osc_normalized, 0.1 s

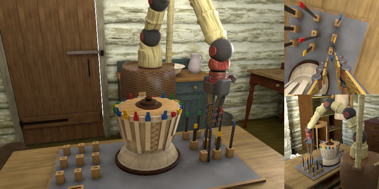R 642 -62 204, -1 0 -100, 100 0 -1, 16. Base. Camera 1141 -642 551, -84 44 -32, 47 88 0

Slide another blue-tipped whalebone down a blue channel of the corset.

[-0.003, 0.000, -0.014, 0.000, 0.000, 0.000, 1.00, 0.000, 0.000, 0.000]
